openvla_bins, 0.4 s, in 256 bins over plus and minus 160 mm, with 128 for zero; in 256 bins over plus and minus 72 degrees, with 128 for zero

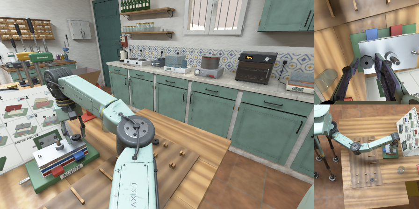R -341 130 621, 0 91 42, -78 26 -57, 44. Base. Camera 1368, 0 -90 -43

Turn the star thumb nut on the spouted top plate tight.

128 128 128 128 127 128 63 128 128 128
